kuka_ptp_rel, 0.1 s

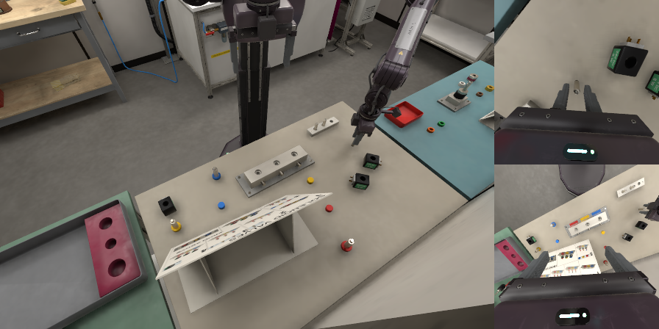R joints 142 15 -122 83 -84 51 146, 502 -102 1300, 0 0 -100, 0 100 0, 110. L joints 92 54 -123 97 -58 -3 18, 452 305 893, 0 0 -100, 91 -41 0, 29. Torso joints 835. Base. Camera 1006 -223 1620, -58 9 -81, 18 98 -2

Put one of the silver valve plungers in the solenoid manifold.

R: PTP_REL {A1 -0.03, A2 -0.02, A3 -0.03, A4 -0.06, A5 0.01, A6 0.01, A7 -0.04}
L: PTP_REL {A1 -0.01, A2 -0.05, A3 0.00, A4 -0.05, A5 0.00, A6 0.03, A7 0.00}
L: GRIP(0.0)
